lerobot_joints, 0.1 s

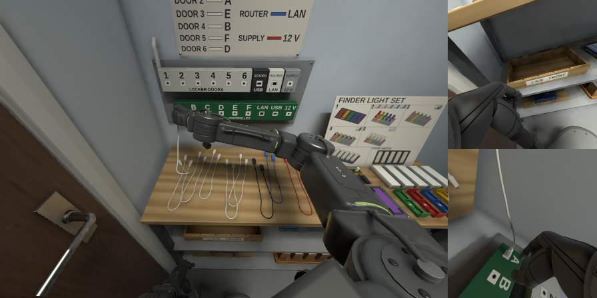R joints 74 39 -70 106 11 -56 -15, 666 -119 1056, 89 -41 -20, 42 91 0, 12, tips 13 22 104, 12 58 105, 5 36 59, -8 34 52, -18 33 47. L joints -29 4 -26 126 0 -69 23, 265 17 661, -23 -32 -92, -97 13 20, 81, tips 13 10 103, 18 -89 104, 3 -90 105, -11 -90 102, -24 -88 86. Torso joints 645. Base. Head -24 40. Camera 130 -35 1325, 70 -31 -64, -41 -91 0
{"right_j1.pos": 74.1, "right_j2.pos": 38.6, "right_j3.pos": -69.8, "right_j4.pos": 106.1, "right_j5.pos": 11.5, "right_j6.pos": -55.7, "right_j7.pos": -15.3, "right_grip.pos": 15, "right_thumb_x.pos": 12.9, "right_thumb_y.pos": 22.3, "right_thumb_z.pos": 103.9, "right_index_x.pos": 12.5, "right_index_y.pos": 57.8, "right_index_z.pos": 105.4, "right_middle_x.pos": 5.4, "right_middle_y.pos": 35.9, "right_middle_z.pos": 58.7, "right_ring_x.pos": -8.4, "right_ring_y.pos": 33.5, "right_ring_z.pos": 51.8, "right_little_x.pos": -18.1, "right_little_y.pos": 32.6, "right_little_z.pos": 47.2, "left_j1.pos": -29.0, "left_j2.pos": 3.6, "left_j3.pos": -25.9, "left_j4.pos": 126.5, "left_j5.pos": -0.1, "left_j6.pos": -68.6, "left_j7.pos": 22.9, "left_grip.pos": 100, "left_thumb_x.pos": 12.7, "left_thumb_y.pos": 10.3, "left_thumb_z.pos": 103.3, "left_index_x.pos": 17.7, "left_index_y.pos": -89.0, "left_index_z.pos": 104.3, "left_middle_x.pos": 3.3, "left_middle_y.pos": -89.5, "left_middle_z.pos": 105.3, "left_ring_x.pos": -10.5, "left_ring_y.pos": -90.1, "left_ring_z.pos": 102.1, "left_little_x.pos": -23.7, "left_little_y.pos": -87.9, "left_little_z.pos": 85.7, "t1.pos": 645.3, "forward.pos": 0.0, "left.pos": 0.0, "turn_left.pos": 0.0, "pan.pos": -24.1, "tilt.pos": 40.0}

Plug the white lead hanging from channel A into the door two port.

{"right_j1.pos": 71.3, "right_j2.pos": 48.2, "right_j3.pos": -69.0, "right_j4.pos": 116.6, "right_j5.pos": 15.2, "right_j6.pos": -55.2, "right_j7.pos": -15.1, "right_grip.pos": 15, "right_thumb_x.pos": 12.6, "right_thumb_y.pos": 22.1, "right_thumb_z.pos": 103.9, "right_index_x.pos": 12.1, "right_index_y.pos": 57.0, "right_index_z.pos": 105.4, "right_middle_x.pos": 5.4, "right_middle_y.pos": 35.7, "right_middle_z.pos": 60.3, "right_ring_x.pos": -8.5, "right_ring_y.pos": 33.8, "right_ring_z.pos": 54.2, "right_little_x.pos": -18.2, "right_little_y.pos": 33.3, "right_little_z.pos": 49.5, "left_j1.pos": -29.0, "left_j2.pos": 3.6, "left_j3.pos": -25.8, "left_j4.pos": 126.4, "left_j5.pos": 0.0, "left_j6.pos": -68.6, "left_j7.pos": 22.9, "left_grip.pos": 100, "left_thumb_x.pos": 12.6, "left_thumb_y.pos": 10.3, "left_thumb_z.pos": 103.3, "left_index_x.pos": 17.8, "left_index_y.pos": -89.0, "left_index_z.pos": 104.3, "left_middle_x.pos": 3.3, "left_middle_y.pos": -89.5, "left_middle_z.pos": 105.3, "left_ring_x.pos": -10.6, "left_ring_y.pos": -90.1, "left_ring_z.pos": 102.1, "left_little_x.pos": -23.7, "left_little_y.pos": -87.8, "left_little_z.pos": 85.8, "t1.pos": 645.4, "forward.pos": 0.1, "left.pos": 0.0, "turn_left.pos": 0.0, "pan.pos": -24.0, "tilt.pos": 40.0}
